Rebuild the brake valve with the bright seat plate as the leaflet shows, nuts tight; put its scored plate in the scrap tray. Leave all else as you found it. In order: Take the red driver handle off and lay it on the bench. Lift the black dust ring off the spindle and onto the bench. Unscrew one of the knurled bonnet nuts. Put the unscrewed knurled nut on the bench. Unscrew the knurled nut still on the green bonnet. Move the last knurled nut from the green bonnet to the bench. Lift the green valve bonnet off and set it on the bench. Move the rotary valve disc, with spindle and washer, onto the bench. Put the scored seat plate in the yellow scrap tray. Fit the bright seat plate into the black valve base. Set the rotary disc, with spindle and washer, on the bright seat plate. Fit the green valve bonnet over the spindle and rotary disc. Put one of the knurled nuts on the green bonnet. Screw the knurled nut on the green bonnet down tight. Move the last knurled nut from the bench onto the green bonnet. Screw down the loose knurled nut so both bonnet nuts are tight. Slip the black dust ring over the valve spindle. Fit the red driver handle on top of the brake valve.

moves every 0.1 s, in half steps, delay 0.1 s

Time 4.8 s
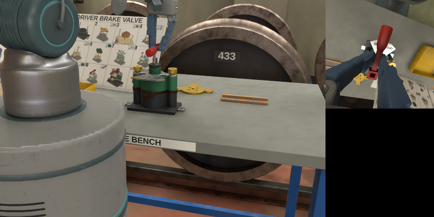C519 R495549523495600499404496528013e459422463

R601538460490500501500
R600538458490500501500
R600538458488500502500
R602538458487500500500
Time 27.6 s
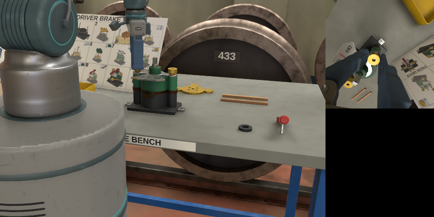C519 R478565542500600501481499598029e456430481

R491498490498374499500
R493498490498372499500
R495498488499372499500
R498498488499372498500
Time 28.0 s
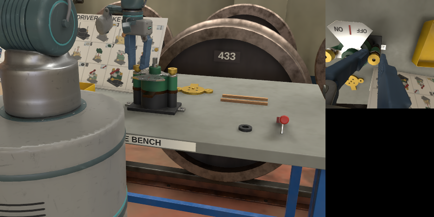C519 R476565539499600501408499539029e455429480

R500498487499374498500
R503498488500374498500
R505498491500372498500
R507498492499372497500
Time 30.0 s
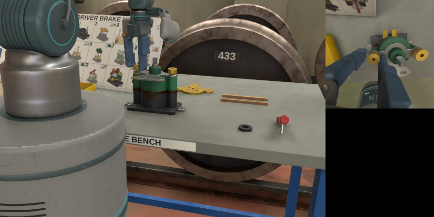C519 R483565536500600499578499438035e458429479

R489496488500588500500
R485496487501610501500
R480496490502622501500
R480496497500624500500
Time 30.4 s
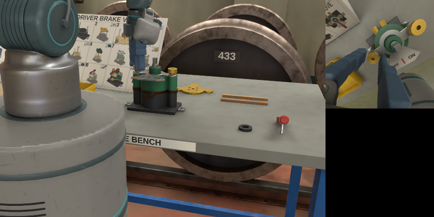C519 R481564534500600500525500403035e457428477

R480498501500624500500
R480500505500626500500
R481498508501626502500
R484498512501624502500
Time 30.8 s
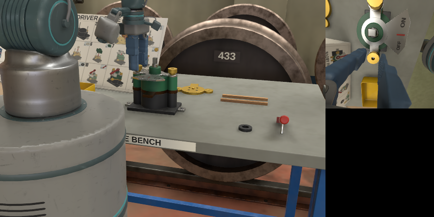C519 R477564535500600499441500419035e455427477

R489498515501624501500
R493498517502624501500
R497496518502624501500
R499496516500624500500
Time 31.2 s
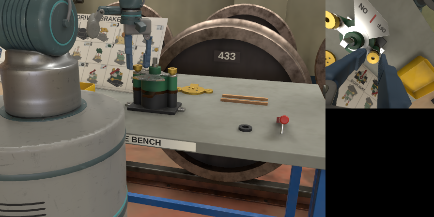C519 R475564538500600500400500493035e454428479

R503498516500624500500
R508498514502624501500
R513498511503624501500
R515496508502624499500
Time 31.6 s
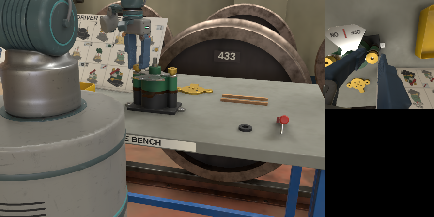C519 R476565542499600500431500572035e455430481

R516498505500624500500
R517498501500624500500
R519498496500626500500
R518498494500624498500
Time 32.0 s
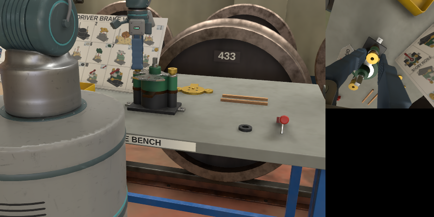C519 R480564543499600500511500599035e457431482

R514498489502624498500
R511498486502624499500
R508496481500624500500
R505498481500620500500
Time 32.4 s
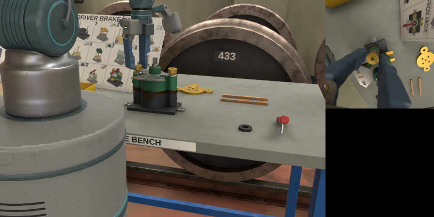C519 R483565541500600501584500555035e458430481

R497500483500602500500
R493500488500578500481
R495498492498544500500
hold
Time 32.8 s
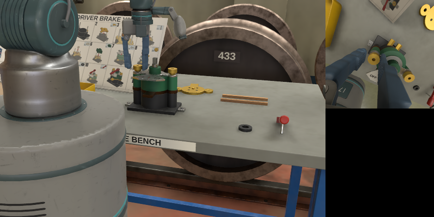C519 R483565538500600501600500492031e458429480

hold
R498498496500500500500
hold
hold
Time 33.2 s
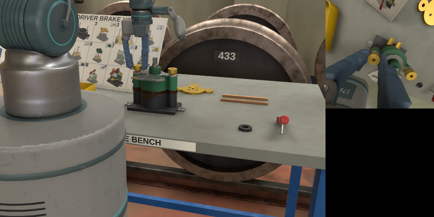C519 R483565538501600500599499489029e458429480

R496498500500472500500
R496498504500442500500
R494498508500408500500
R493498510500388500500
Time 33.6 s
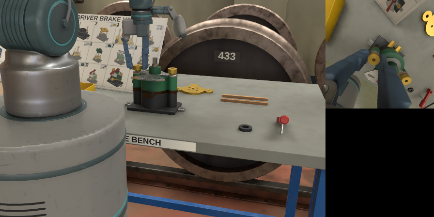C519 R483565539500600500599500514029e458430480

R489498510500376500500
R488498507500374500500
R486498505500374500500
R485498504500376500500
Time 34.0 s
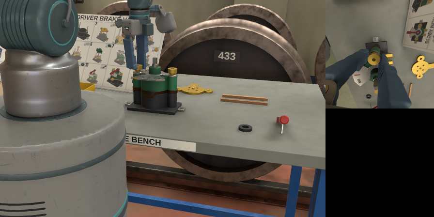C519 R481565542501600500554500584029e457430481

R485498501501374502500
R485498498500374502500
R486498494500376500500
R487498493500376500500
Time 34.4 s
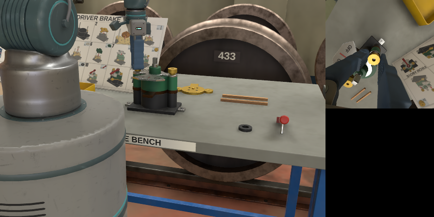C519 R478565542500600500470500595029e456430481

R489498491500376500500
R491498489500376500500
R494496487499376498500
R498496488497374499500
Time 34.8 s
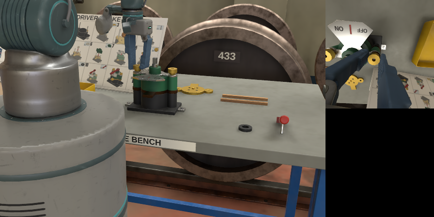C519 R476565539500600501408499538029e455429480

R500496487498374499500
R503496488500376498500
R506498489500376498500
R508498490501376498500
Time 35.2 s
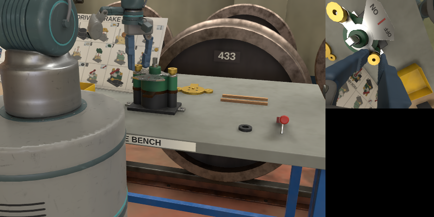C519 R476565536499600500412499453029e455428479

R509498494499374497500
R510498496500374497500
R511498498501376497500
R511498501501376497500
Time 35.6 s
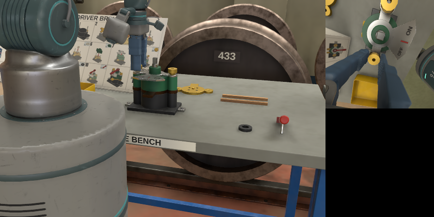C519 R479565535499600499480499402029e456428478

R511498505502376498500
R509498507502378498500
R506498506503396499500
R503498507501422498510
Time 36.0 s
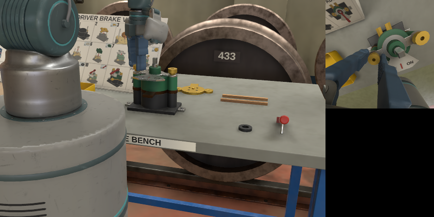C519 R482565536500600499561499420029e457429478

R500498503501456499506
hold
hold
R497498500503506500500
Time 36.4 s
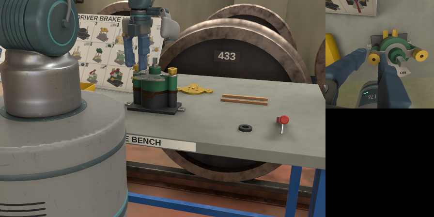C519 R482565536500600499580499440035e458429479

R496496495503528500500
R494494489500556500500
R490494488500590500500
R485496489500612500500
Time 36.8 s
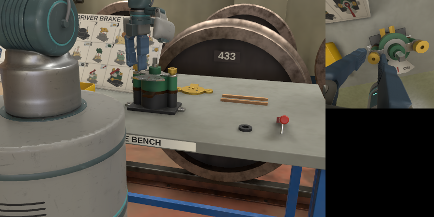C519 R482564535500600499562499422035e457428478

R481498493500622500500
R480498497500624500500
R480498501500626500500
R480498504500626502500
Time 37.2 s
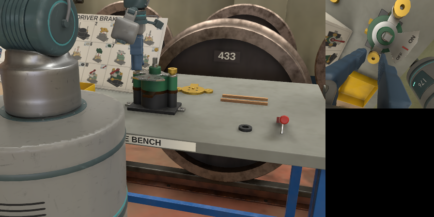C519 R479564534500600499482499402035e456427477

R481498508501624502500
R485498511501624502500
R489498515500624500500
R493496517502624501500
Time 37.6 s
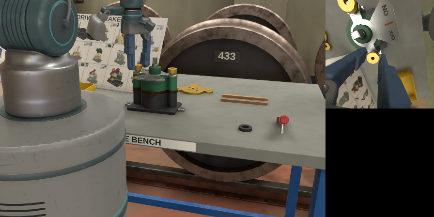C519 R476564536500600499413499451035e454428478

R495496517502624501500
R499498516502624500500
R505498516500624500500
R508498514500624500500
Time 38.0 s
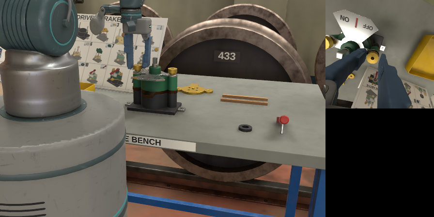C519 R475564540500600500407500536035e454429480

R513498511502626499500
R515498508502626499500
R516496505503624500500
R517496501502624501500
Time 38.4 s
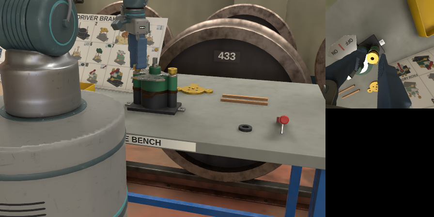C519 R478564543500600500468500595035e456430482

R517498497500624500500
R518498494500624500500
R516498488500624498500
R513496485500624500500
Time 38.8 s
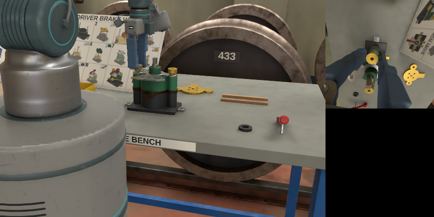C519 R482564543500600500552500585035e457431482

R508498481500624500500
R502500481500620500500
R497500483499602497500
R495498488501578498481
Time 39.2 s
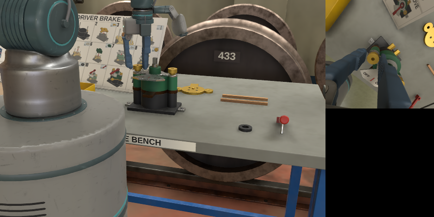C519 R483564539500600500599500516035e458430480

R495498494500544500500
hold
hold
hold
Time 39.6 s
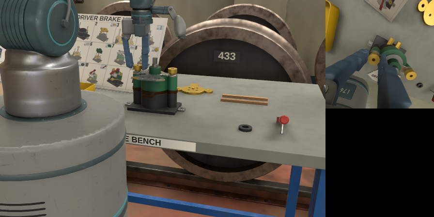C519 R483564538500600500599500489029e458429479

R498498496500500500500
hold
hold
R498498500500472500500
R496498504500442500500
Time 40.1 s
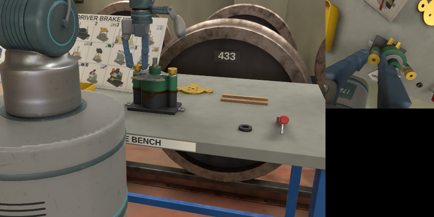C519 R483564538501600500600499490028e458429479

R494498508500410500500
R493498510500390500500
R489498510500376500500
R488498507500374500500
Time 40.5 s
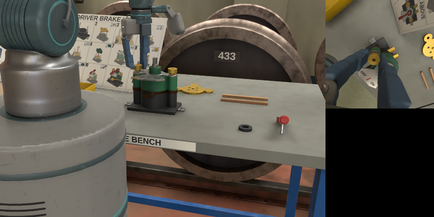C519 R482564541500600500585500552028e458430480

R486498505500374500500
R487498503500374500500
R485498501501374502500
R485498498500374502500
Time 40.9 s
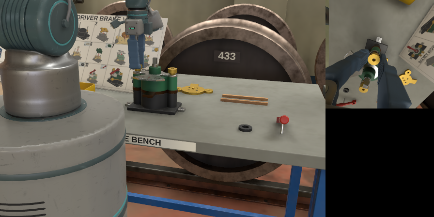C519 R480564542501600500513500599028e457430481

R486498494500376500500
R487498493500376500500
R489498491500376500500
R491498489499374502500
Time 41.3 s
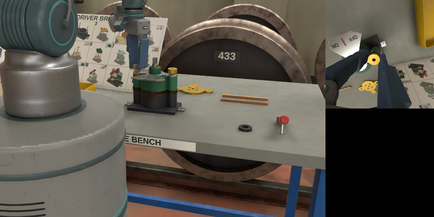C519 R477564541500600501432499574028e455429480

R494498487497374500500
R498498488499376498500
R501498487499376498500
R503498488500376498500
